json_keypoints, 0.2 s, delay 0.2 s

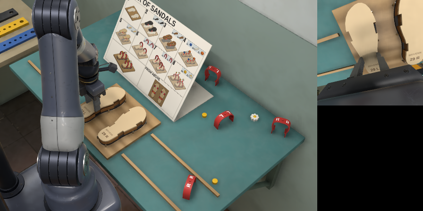R 314 267 53, 0 0 -100, 0 -100 0, 39. Base. Camera -180 -645 1176, 44 50 -75, 76 -65 0
{"arm": {"points": [314.1, 266.7, 172.6, 314.1, 296.7, 52.7, 314.3, 237.3, 52.6]}, "base": [0.0, 0.0, 0.000]}

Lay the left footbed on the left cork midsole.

{"arm": {"points": [314.3, 266.6, 167.3, 314.3, 292.4, 47.5, 314.5, 241.9, 47.2]}, "base": [-0.1, -0.1, 0.000]}
